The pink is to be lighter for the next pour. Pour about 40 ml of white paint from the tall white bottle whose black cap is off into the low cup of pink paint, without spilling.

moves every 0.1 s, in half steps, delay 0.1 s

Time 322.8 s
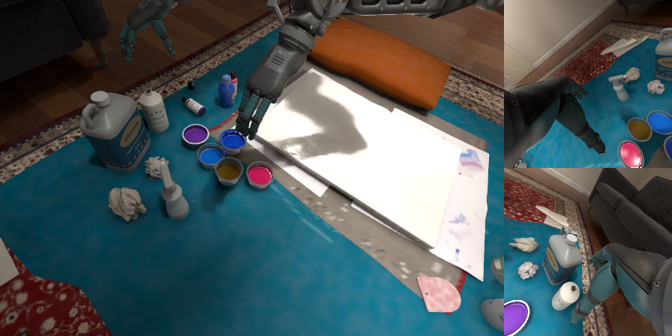C557 R439605407498600493408495461096t515488623i521606624m504606625r487607622e498529500 L512588342500600500560500580096t515512623i521394624m504394625r487393622e614533388

hold
R500490500
R500472500
R500460500
R500458500
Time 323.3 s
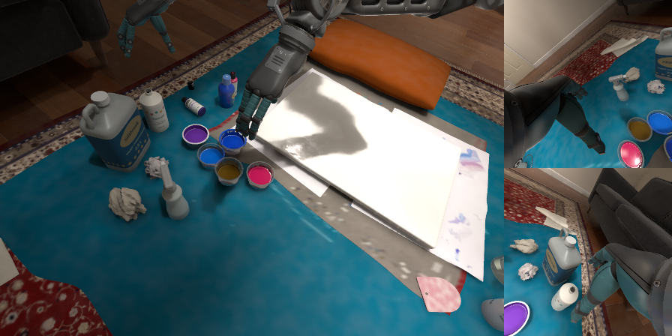C557 R439601407498600493408495461096t515488623i521606624m504606625r487607622e497528501 L512588342500600500560500580096t515512623i521394624m504394625r487393622e614533388

R500470500
R500486500
hold
hold
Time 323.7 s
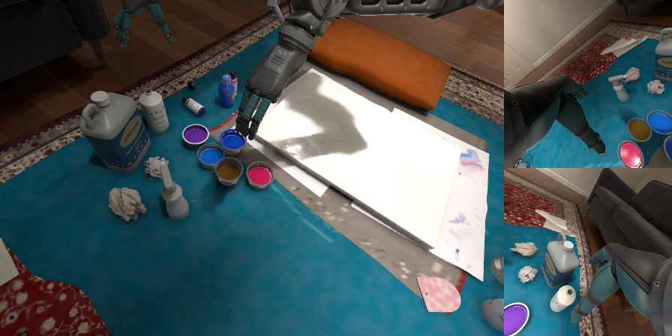C557 R439596407498600493408495461096t515488623i521606624m504606625r487607622e497528503 L512588342500600500560500580096t515512623i521394624m504394625r487393622e614533388

hold
B501500503
B504500510
B507500520
B511500531
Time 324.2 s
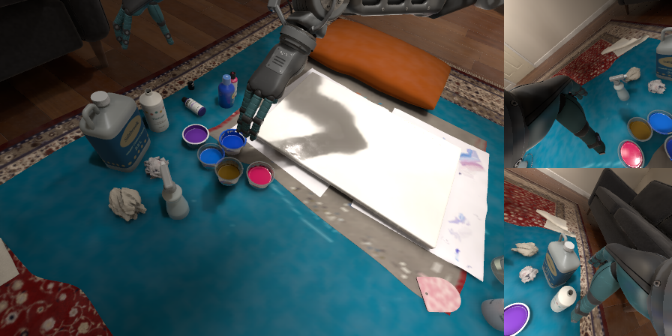C557 R439596406498600494409495460096t515488623i521606624m504606625r487607622e496528501 L513588342500600500559500581096t515512623i521394624m504394625r487393622e615533388

B515500541
B519499550
B522498558
B524497565
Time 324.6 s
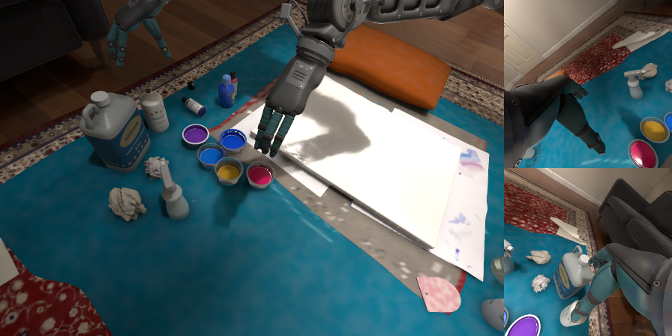C557 R441596386499600493414495449096t515488623i521606624m504606625r487607622e486528488 L521588331500600500549500587096t515512623i521394624m504394625r487393622e618533389

B526495570
B528493575
B530492578
B530490580
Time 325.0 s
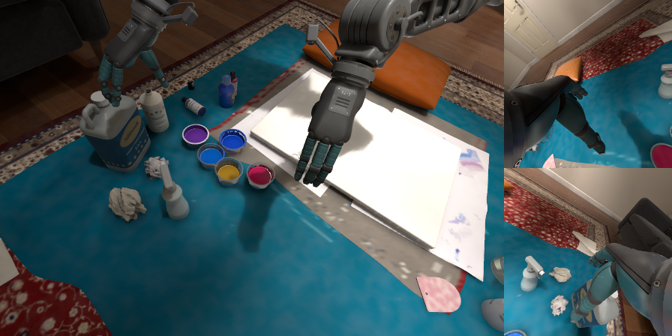C557 R448596354500600493426495433096t515488623i521606624m504606625r487607622e471528463 L538588317500600500530500596096t515512623i521394624m504394625r487393622e620533393

B529487581
B528486580
B526485577
B524485573
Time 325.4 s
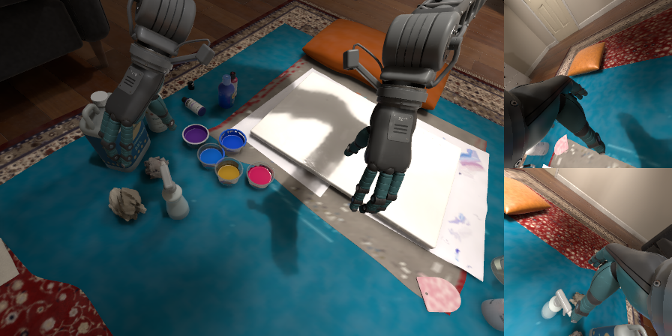C557 R461596319501600493445495417096t515488623i521606624m504606625r487607622e457528431 L557588305499600500506500600096t515512623i521394624m504394625r487393622e619533399

B521485569
B518485563
B515486556
B512488547
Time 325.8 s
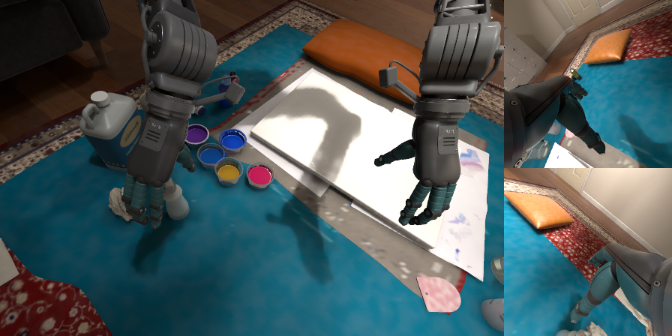C557 R477596294503600494463495407096t515488623i521606624m504606625r487607622e450528403 L574588300499600500485500599096t515512623i521394624m504394625r487393622e615533406

B509490538
B507492528
B504495518
B501498508
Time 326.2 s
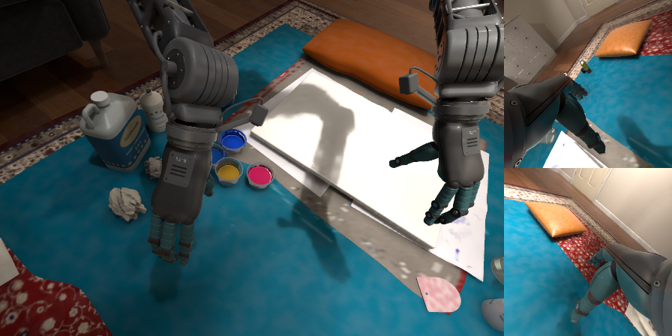C557 R488596283504600494475495403096t515488623i521606624m504606625r487607622e448528388 L583588301500600500473500596096t515512623i521394624m504394625r487393622e611533410

hold
hold
hold
hold
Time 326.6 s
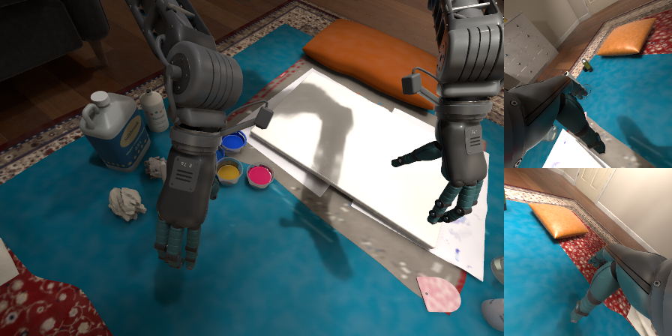C557 R489596283504600494476495403096t515488623i521606624m504606625r487607622e448528386 L584588302500600500472500596096t515512623i521394624m504394625r487393622e610533411

hold
hold
hold
hold
